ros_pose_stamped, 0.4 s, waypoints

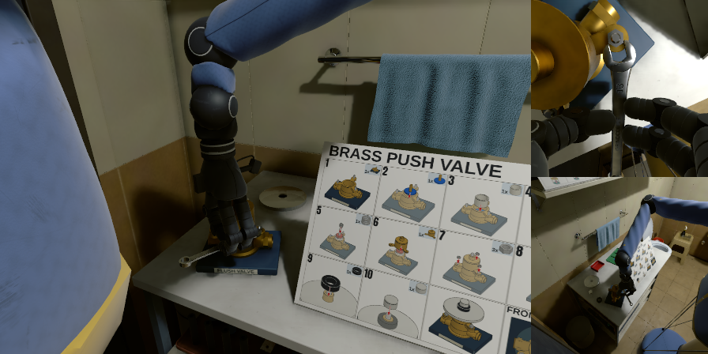R 546 6 885, -6 -3 -100, -57 -82 6, 6, tips 0 -15 159, 15 13 160, -15 13 161. Camera 69 -281 1276, 84 36 -42, 37 -93 -4
pose: {position: {x: 0.5458, y: 0.0064, z: 0.8849}, orientation: {x: 0.954, y: -0.299, z: -0.023, w: 0.024}}
gripper: {position: 0.0060}
thumb: {thumb_x: 0.0000, thumb_y: -0.0155, thumb_z: 0.1588}
index: {index_x: 0.0152, index_y: 0.0129, index_z: 0.1604}
middle: {middle_x: -0.0152, middle_y: 0.0131, middle_z: 0.1606}

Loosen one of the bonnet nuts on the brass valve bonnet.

pose: {position: {x: 0.5503, y: 0.0165, z: 0.8849}, orientation: {x: 0.927, y: -0.372, z: -0.030, w: 0.024}}
gripper: {position: 0.0000}
thumb: {thumb_x: 0.0000, thumb_y: -0.0099, thumb_z: 0.1554}
index: {index_x: 0.0152, index_y: 0.0085, index_z: 0.1580}
middle: {middle_x: -0.0152, middle_y: 0.0080, middle_z: 0.1576}
